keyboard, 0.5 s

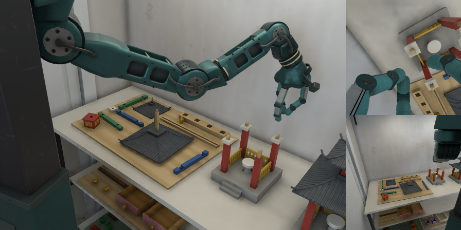R 352 482 883, 2 100 2, -98 1 19, 23, tips 0 -6 152, 40 23 153, -6 3 153. Base. Camera 732, 1 50 87, 100 -2 0

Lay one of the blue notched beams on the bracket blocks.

> a43 r5 w30 i1 z2
